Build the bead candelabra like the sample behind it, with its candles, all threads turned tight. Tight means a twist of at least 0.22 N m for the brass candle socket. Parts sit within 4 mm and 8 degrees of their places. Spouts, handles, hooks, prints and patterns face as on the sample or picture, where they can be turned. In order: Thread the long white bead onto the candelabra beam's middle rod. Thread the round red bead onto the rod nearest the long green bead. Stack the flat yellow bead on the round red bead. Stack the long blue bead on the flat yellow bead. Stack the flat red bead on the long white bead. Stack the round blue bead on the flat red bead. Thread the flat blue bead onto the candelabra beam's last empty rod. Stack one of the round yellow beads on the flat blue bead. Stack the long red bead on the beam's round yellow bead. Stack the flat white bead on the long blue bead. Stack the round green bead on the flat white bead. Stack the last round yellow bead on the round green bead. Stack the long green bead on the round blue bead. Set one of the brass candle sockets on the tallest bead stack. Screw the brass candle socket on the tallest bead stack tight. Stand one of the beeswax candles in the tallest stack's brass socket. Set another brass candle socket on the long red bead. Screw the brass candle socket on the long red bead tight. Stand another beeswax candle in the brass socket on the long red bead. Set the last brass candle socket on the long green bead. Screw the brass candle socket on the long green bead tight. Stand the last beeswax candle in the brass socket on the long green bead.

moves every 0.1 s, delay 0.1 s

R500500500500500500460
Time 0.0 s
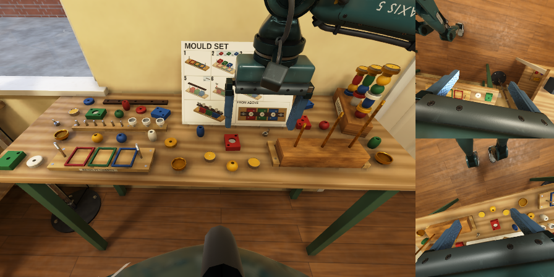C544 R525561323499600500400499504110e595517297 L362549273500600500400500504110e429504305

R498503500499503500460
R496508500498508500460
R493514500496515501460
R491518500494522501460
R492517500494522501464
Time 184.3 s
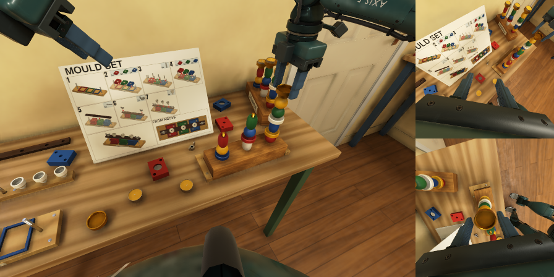C544 R550565363500600500548500412054e590517300 L453533333531582548584500446051e381534282

R500500500500442501500
R500500499499442500500
R500500500499443500500
R499500500500443500500
R500500500500443501500
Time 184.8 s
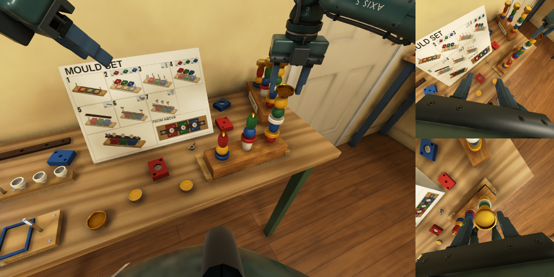C544 R549565363500600500600500495054e590520300 L453533333531582548584500446051e381534282

R501500500499442501500
R501500500499442501500
R500500500500443500500e500500500
R500500500500443500500
R500500500500443501500
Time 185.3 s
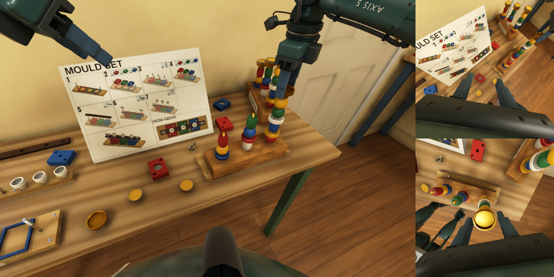C544 R550565362500600500556500583054e591521301 L453533333531582548584500446051e381534282

R500500500499442501500
R500500500500442500500
R499500500500443500500
R500501500499443500500
R500500500499443501500
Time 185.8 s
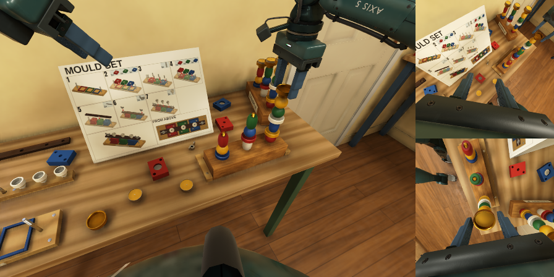C544 R549565362500600500458500591054e591522301 L453533333531582548584500446051e381534282

R500500500499442501500
R500500500500442500500
R500500500500443500500
R500500500500444501500
R501500500499461500500
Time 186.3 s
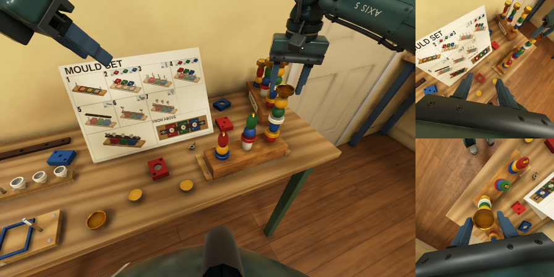C544 R549565363500600500401500511054e591524301 L453533333531582548584500446051e381534282

R500500500500483500500
hold
R500500500500500500500
hold
R500500500500500500486
hold
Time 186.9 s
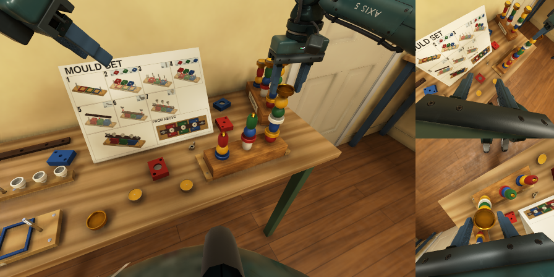C544 R550565363500600500401500486054e591524301 L453533333531582548584500446051e381534282

R500500500
hold
R499500500500502500500e500495499
R500500500500519500500e500495499
R500500500500540500500
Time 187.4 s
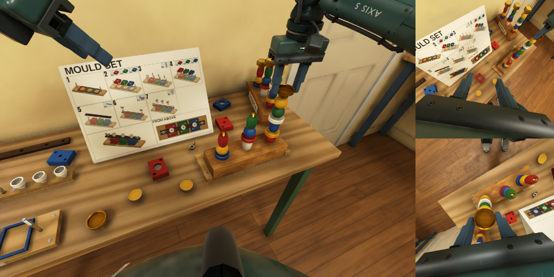C544 R550565363500600500401500487046e591524301 L453533333531582548584500446051e381534282

R500500500500553500500
R500500500500557499500
R500500500500558499500
R500500500501558499500
R500500500501557499500
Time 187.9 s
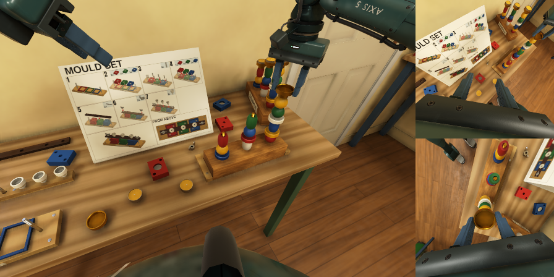C544 R550565363499600500427500568046e591523301 L453533333531582548584500446051e381534282

R500500500500557499500
R500500501500557499500
R500500500500558499500
R500500500501558499500e500495499
R500500500501558499500
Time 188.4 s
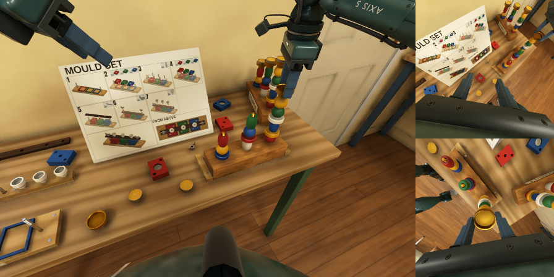C544 R550565363500600500520500598046e591522301 L453533333531582548584500446051e381534282

R500500500501557499500
R500500501501557499500
R500500501501558499500
R500500501501558499500
R500500500501557498500e500493498
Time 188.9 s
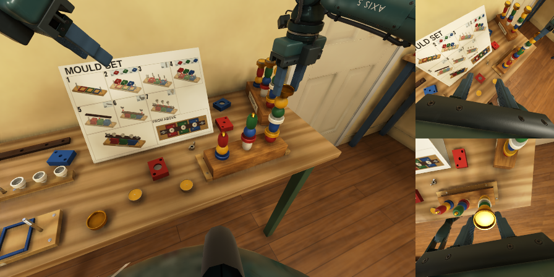C544 R550565362499600499594501534046e591521300 L453533333531582548584500446051e381534282

R500500500501557498500
R500500500500558498500
R500500500500558498500
R500500500500557498500
R501500500500557499500
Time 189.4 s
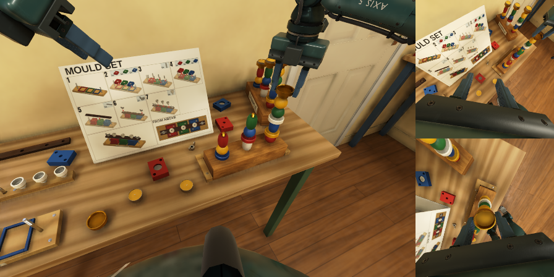C544 R549566362499600500578501437046e591519300 L453533333531582548584500446051e381534282

R500500500499558499500
R500500500499558499500
R500500500499558499500
R500500500500556499500e497493499
R500500500499539499500
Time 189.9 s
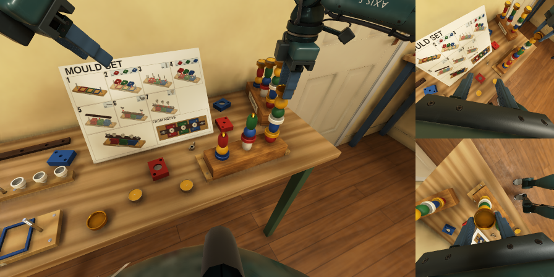C544 R549566362500600501487501401046e590517299 L453533333531582548584500446051e381534282

R500500500499517500500
hold
hold
R500500500500500500510
R500500500500500500508
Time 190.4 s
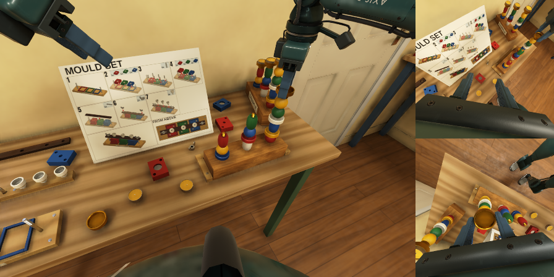C544 R550566362500600500453500411046e590515299 L453533333531582548584500446051e381534282

hold
hold
R500500500500498500500
R500500500500481501500
R500500500499460501500
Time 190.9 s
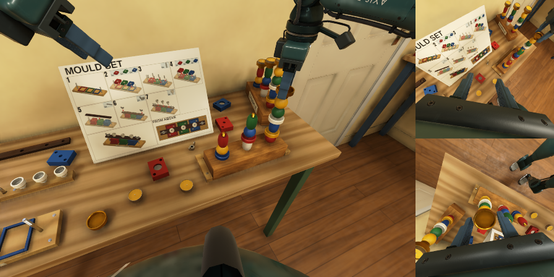C544 R550566363500600500454500411054e590515299 L453533333531582548584500446051e381534282

R500500500499447500500
R500500500500443500500
R500500500500442500500
R500500500500443500500
R500500500499443501500
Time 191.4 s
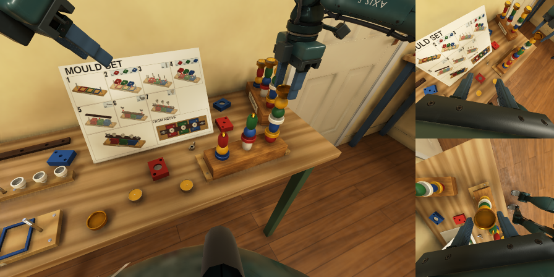C544 R550566362500600500539500408054e590518300 L453533333531582548584500446051e381534282

R500500500499442501500
R500500500500442500500
R500500500500443500500
R500500500500443501500
R500500500499443501500e500500500
